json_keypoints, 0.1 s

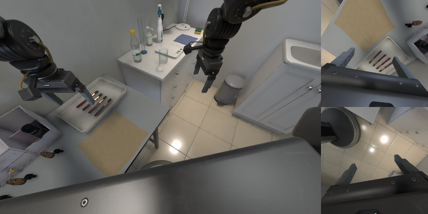R 451 -258 232, 0 0 -100, 100 -8 0, 110. L 418 252 241, 0 1 -100, 17 99 0, 110. Base. Head -11 55. Camera 121 -14 558, 56 -11 -82, -19 -98 0
{"right": {"points": [450.5, -258.2, 351.5, 385.8, -253.1, 231.5, 515.4, -263.4, 231.6]}, "left": {"points": [418.8, 251.3, 361.2, 429.4, 316.1, 241.5, 407.4, 187.9, 240.9]}, "base": [0.0, 0.0, 0.000], "head": [-0.189, 0.967]}

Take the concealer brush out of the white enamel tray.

{"right": {"points": [450.3, -257.7, 351.7, 385.6, -252.7, 231.6, 515.2, -263.0, 231.7]}, "left": {"points": [418.6, 251.7, 361.2, 429.3, 316.4, 241.5, 407.2, 188.3, 240.8]}, "base": [4.6, 0.3, 0.127]}
